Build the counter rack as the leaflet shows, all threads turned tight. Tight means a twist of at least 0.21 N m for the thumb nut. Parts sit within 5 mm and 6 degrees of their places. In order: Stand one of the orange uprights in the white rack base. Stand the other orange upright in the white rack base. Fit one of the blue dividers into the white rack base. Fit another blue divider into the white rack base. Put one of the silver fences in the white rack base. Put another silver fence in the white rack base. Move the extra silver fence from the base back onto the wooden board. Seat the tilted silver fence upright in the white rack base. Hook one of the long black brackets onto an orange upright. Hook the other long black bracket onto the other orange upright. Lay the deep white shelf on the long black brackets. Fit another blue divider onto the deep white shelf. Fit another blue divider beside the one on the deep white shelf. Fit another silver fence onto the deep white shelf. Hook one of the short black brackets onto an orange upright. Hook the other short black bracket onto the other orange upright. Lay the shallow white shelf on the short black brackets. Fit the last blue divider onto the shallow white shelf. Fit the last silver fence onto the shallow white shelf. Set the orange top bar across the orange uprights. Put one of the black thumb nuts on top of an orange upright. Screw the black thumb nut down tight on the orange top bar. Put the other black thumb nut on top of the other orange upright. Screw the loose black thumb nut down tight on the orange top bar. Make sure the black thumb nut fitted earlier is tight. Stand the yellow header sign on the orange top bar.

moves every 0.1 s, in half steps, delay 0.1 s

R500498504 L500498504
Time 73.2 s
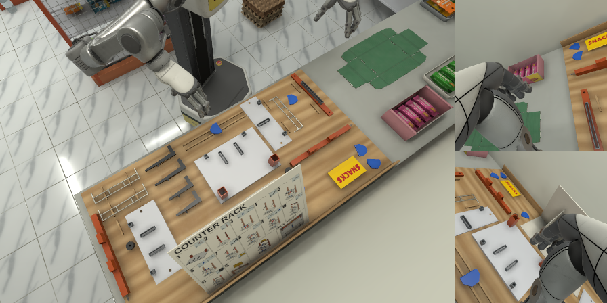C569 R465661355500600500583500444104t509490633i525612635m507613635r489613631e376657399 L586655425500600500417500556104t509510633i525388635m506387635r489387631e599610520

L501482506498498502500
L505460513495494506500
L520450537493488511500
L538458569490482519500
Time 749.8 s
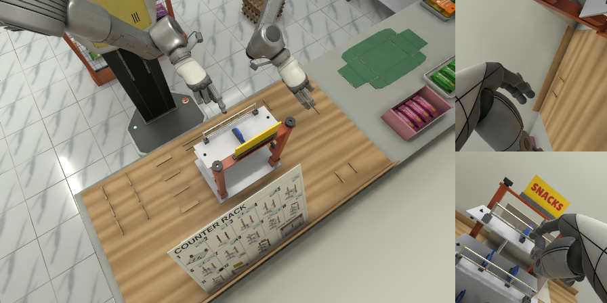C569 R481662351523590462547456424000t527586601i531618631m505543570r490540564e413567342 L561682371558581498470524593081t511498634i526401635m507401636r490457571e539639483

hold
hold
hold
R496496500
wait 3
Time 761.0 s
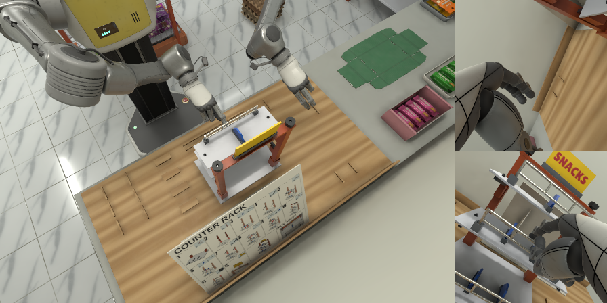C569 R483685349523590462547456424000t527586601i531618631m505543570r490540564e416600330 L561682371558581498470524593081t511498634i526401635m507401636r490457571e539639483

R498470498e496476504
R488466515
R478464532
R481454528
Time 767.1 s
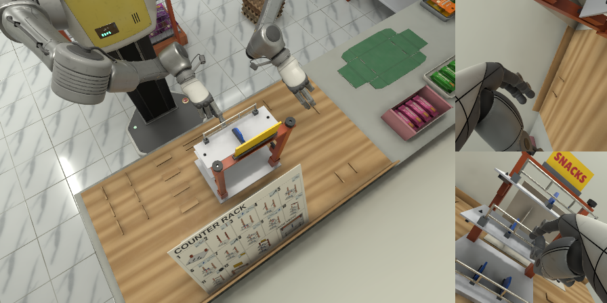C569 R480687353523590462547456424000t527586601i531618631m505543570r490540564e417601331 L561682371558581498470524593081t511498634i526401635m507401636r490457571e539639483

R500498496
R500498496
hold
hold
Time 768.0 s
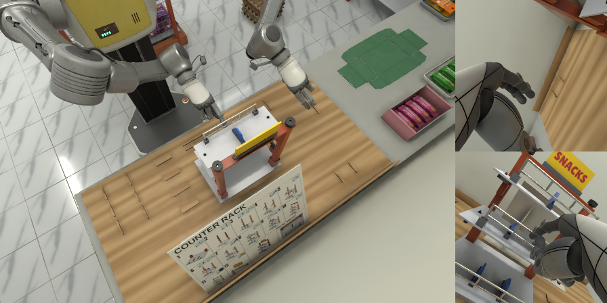C569 R481687352523590462547456424000t527586601i531618631m505543570r490540564e417601331 L561682371558581498470524593081t511498634i526401635m507401636r490457571e539639483

R496480502
R500468496e494474499
R510474479e492476499
R518490466
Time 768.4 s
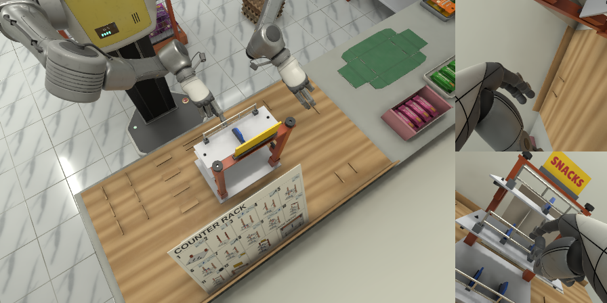C569 R481682351523590462547456424000t527586601i531618631m505543570r490540564e416598331 L561682371558581498470524593081t511498634i526401635m507401636r490457571e539639483

R515510472
R506520485
R498516500
R495504506
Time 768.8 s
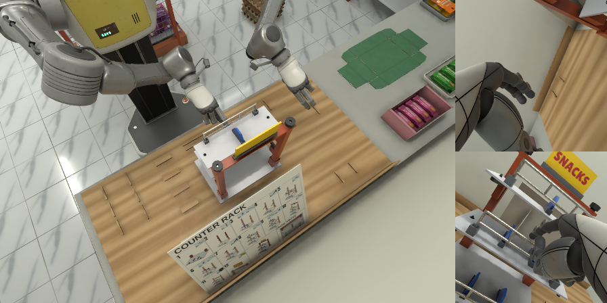C569 R484684346523590462548456424000t527586601i531618631m505543570r490540564e415599329 L561682371558581498470524593081t511498634i526401635m507401636r490457571e539639483

R495498506
R493498505
R493498505
R493498505
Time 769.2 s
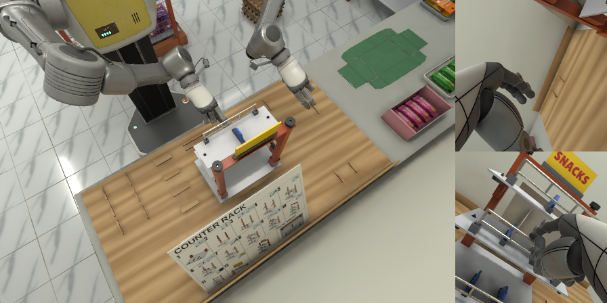C569 R484685347523590462547456424000t527586601i531618631m505543570r490540564e415600329 L561682371558581498470524593081t511498634i526401635m507401636r490457571e539639483

R495498506
R495498506
R493498505
R493498505
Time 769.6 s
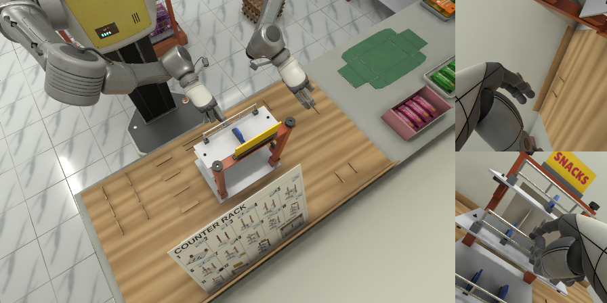C569 R483685348523590462547456424000t527586601i531618631m505543570r490540564e416600330 L561682371558581498470524593081t511498634i526401635m507401636r490457571e539639483

hold
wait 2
R498498500
R498498498
R498496496
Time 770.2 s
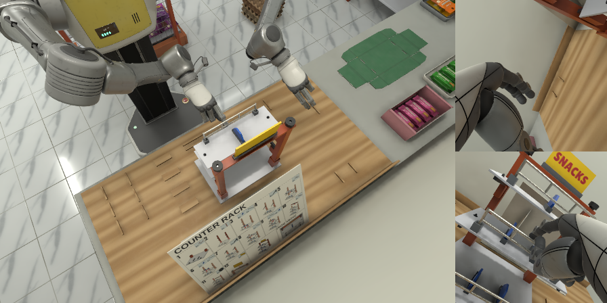C569 R483685349523590462547456424000t527586601i531618631m505543570r490540564e416600330 L561682371558581498470524593081t511498634i526401635m507401636r490457571e539639483

R498496496
R500496498
R500494498
R498482500e500484504
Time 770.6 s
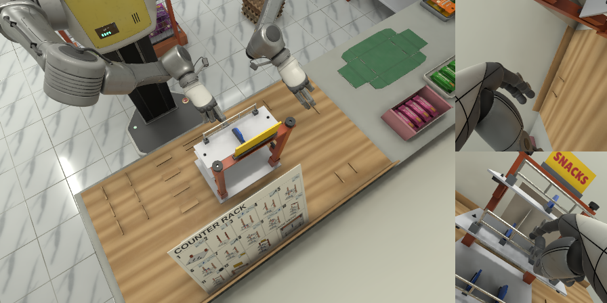C569 R483685348523590462547456424000t527586601i531618631m505543570r490540564e415600329 L561682371558581498470524593081t511498634i526401635m507401636r490457571e539639483

R496470504e498474504
R483470522e501480506
R469476541e507490509
R460476550e509492511
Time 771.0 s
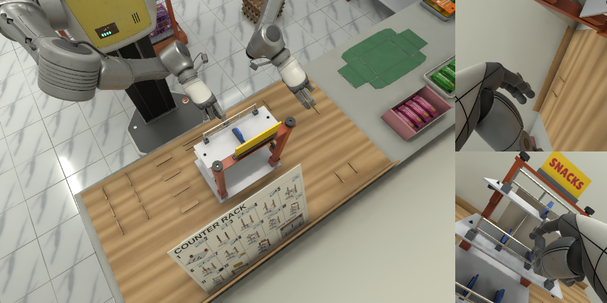C569 R482680349523590462547456424000t527586601i531618631m505543570r490540564e415596330 L561682371558581498470524593081t511498634i526401635m507401636r490457571e539639483

R456472547e507488511
R455468543e505484511
R457462539
R460464534
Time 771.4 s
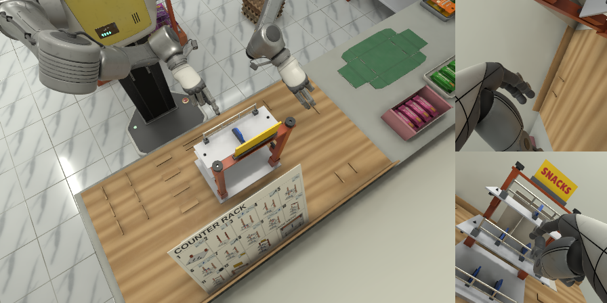C569 R474675359524590462547456424000t527586601i531618631m505543570r490540564e416593332 L561682371558581498470524593081t511498634i526401635m507401636r490457571e539639483

R462468530
R471474523e503478510
R480482516e506472517
R489490509e505480513
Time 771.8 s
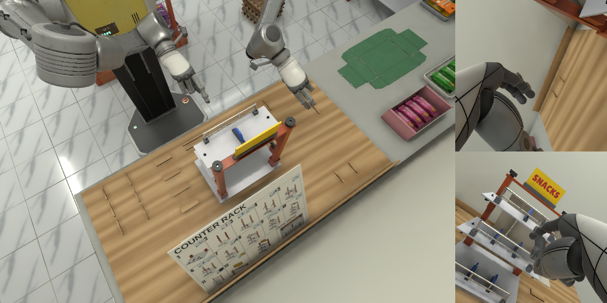C569 R467668365524590462547456424000t527586601i531618631m505543570r490540564e416589334 L561682371558581498470524593081t511498634i526401635m507401636r490457571e539639483

R494496503
hold
hold
R505482493
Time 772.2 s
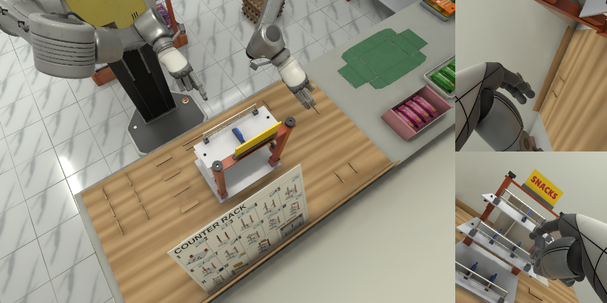C569 R466667366523590462547456424000t527586601i531618631m505543570r490540564e417586335 L561682371558581498470524593081t511498634i526401635m507401636r490457571e539639483

R514464483
R521446472
R526434465e457450485
R533426455e451446484
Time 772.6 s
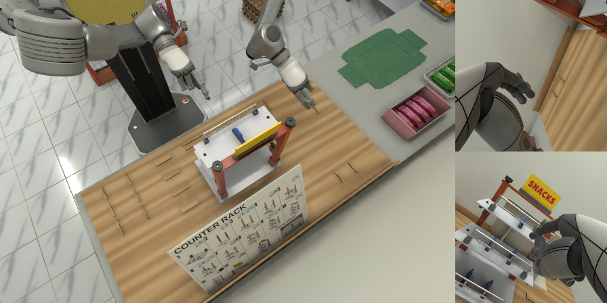C569 R469661363523590462547456424000t527586601i531618631m505543570r490540564e413582333 L561682371558581498470524593081t511498634i526401635m507401636r490457571e539639483

R538424450e449452484
R541426444e451460484
R543430440e457468487
R545436437e465478488
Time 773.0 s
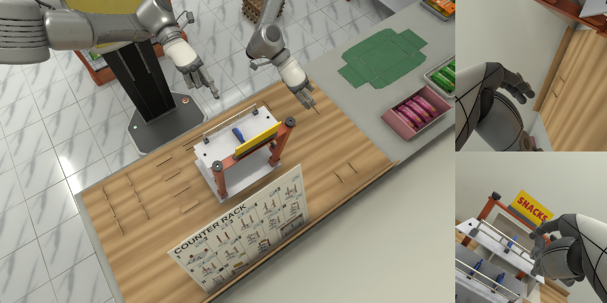C569 R477645352523590462548456424000t527586601i531618631m505543570r490540564e402571330 L561682371558581498470524593081t511498634i526401635m507401636r490457571e539639483

R548440435e471486489
R548446431e479492492
R548452429e485498492
R551460425e493506491
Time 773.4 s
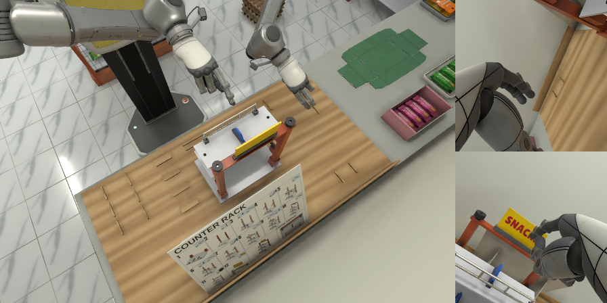C569 R487634340523590462548456424000t527586601i531618631m505543570r490540564e396566328 L561682371558581498470524593081t511498634i526401635m507401636r490457571e539639483

R553470422e501514492
R549488423e509524491
R544506431e515532490
R530526451e519536490
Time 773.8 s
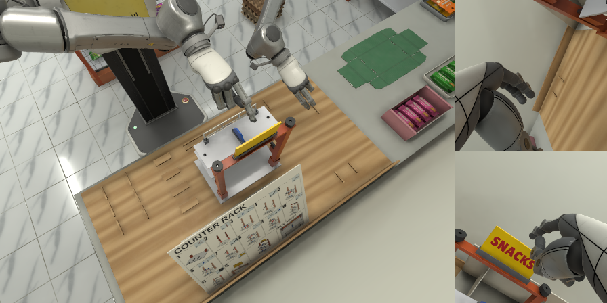C569 R499627322522590463548456424000t527586601i531618631m505543570r490540564e395568327 L561682371558581498470524593081t511498634i526401635m507401636r490457571e539639483

R515540472
R505538491
R498528500
R493514505
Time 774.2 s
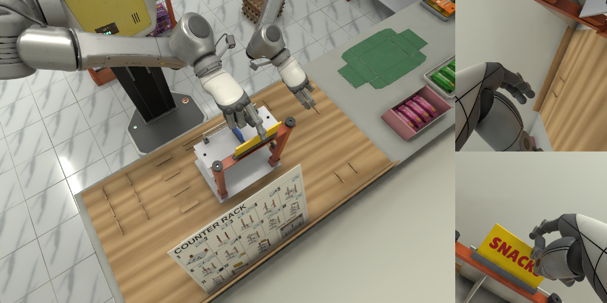C569 R504633314523590463548456424000t527586601i531618631m505543570r490540564e398574325 L561682371558581498470524593081t511498634i526401635m507401636r490457571e539639483

R491506507
R493500505
R493498505
R493498505
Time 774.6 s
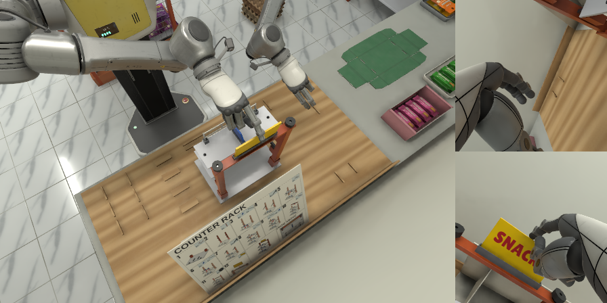C569 R504635315523590462548456424000t527586601i531618631m505543570r490540564e398575325 L561682371558581498470524593081t511498634i526401635m507401636r490457571e539639483

R493498505
R493498505
R493498505
R493498505
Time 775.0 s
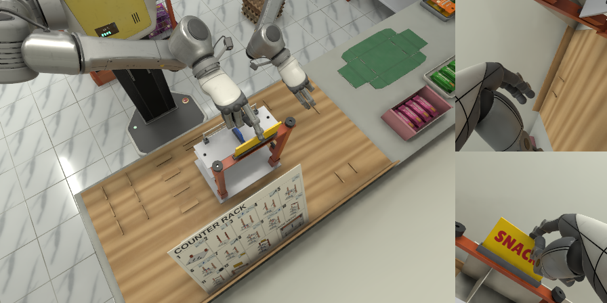C569 R503635316523590462547456424000t527586601i531618631m505543570r490540564e398575325 L561682371558581498470524593081t511498634i526401635m507401636r490457571e539639483

R493498505
R493498505
R495498506
hold
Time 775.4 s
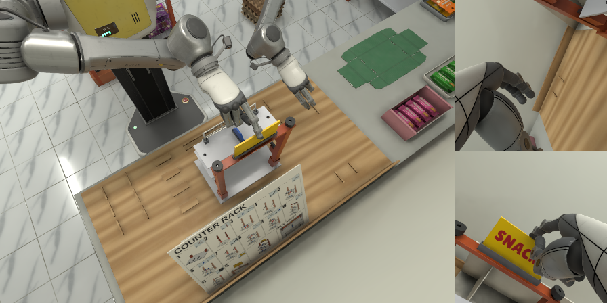C569 R503636317523590462547456424000t527586601i531618631m505543570r490540564e398575325 L561682371558581498470524593081t511498634i526401635m507401636r490457571e539639483

R496498504
hold
hold
hold
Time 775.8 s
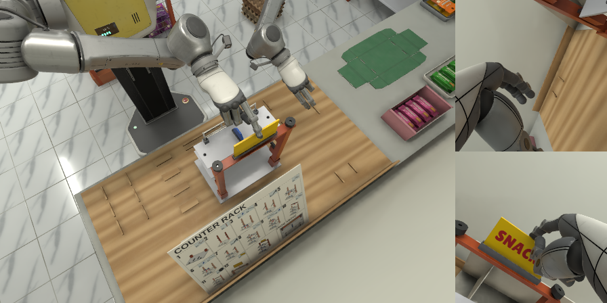C569 R502636318523590462547456424000t527586601i531618631m505543570r490540564e398575325 L561682371558581498470524593081t511498634i526401635m507401636r490457571e539639483

hold
hold
R496498504
hold
